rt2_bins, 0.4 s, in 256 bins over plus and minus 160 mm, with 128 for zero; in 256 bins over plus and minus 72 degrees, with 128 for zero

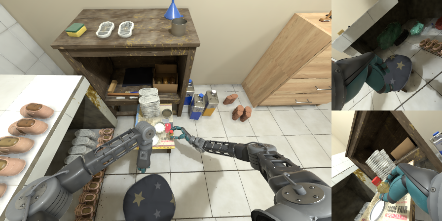R 476 -217 365, 40 90 -15, 91 -38 13, 32, tips 17 23 125, 20 70 126, 4 69 125, -12 66 121. L 363 23 494, 0 -2 -100, 83 -56 1, 36, tips 15 -21 124, 23 -72 126, 6 -72 125, -10 -40 66. Base. Camera 221 -32 1176, 47 -25 -85, -46 -89 0

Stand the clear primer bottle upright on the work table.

0 166 110 115 129 128 126 209 128 128 128 128 128 128 128 128 128 128 128 128 128 129 128 128 128 128 161 128 128 128 128 128 128 128 128 128 128 128 128 128 128 128
